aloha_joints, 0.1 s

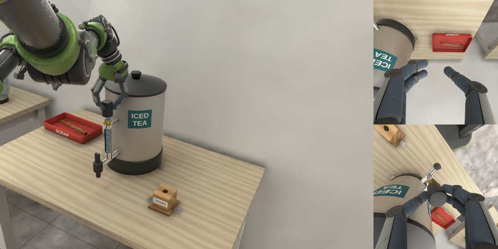R joints -55 46 47 -28 -83 -111, 482 295 302, -17 3 -98, -96 23 18, 24, tips 0 -21 145, 12 20 146, -12 21 145. L joints 43 -11 121 -29 -67 -101, 389 543 308, 50 21 -84, -33 94 4, 31, tips 0 25 145, 12 -24 146, -12 -24 147. Torso joints 803. Base. Camera 60 -545 724, 60 65 -46, 76 -64 10
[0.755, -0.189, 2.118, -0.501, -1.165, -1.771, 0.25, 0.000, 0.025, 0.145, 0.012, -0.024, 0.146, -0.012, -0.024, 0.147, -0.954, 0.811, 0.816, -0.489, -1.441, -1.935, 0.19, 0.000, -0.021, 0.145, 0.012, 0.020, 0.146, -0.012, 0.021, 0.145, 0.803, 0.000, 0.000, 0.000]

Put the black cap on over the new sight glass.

[0.755, -0.189, 2.118, -0.501, -1.165, -1.771, 0.25, 0.000, 0.025, 0.145, 0.012, -0.024, 0.146, -0.012, -0.023, 0.147, -0.954, 0.817, 0.766, -0.493, -1.401, -1.913, 0.07, 0.000, 0.004, 0.134, 0.012, 0.002, 0.139, -0.012, 0.001, 0.138, 0.803, 0.000, 0.000, 0.000]
